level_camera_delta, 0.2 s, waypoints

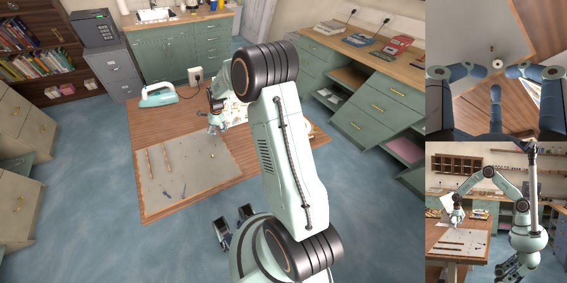R 18 637 524, 1 100 0, 66 0 75, 30, tips 0 -23 133, 19 11 133, -20 11 133. Base. Head -24 55. Camera 679, 0 82 57, 100 0 0

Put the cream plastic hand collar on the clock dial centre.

R494504504500500501499t500501500i500500500m500500500 B501500501 E501500
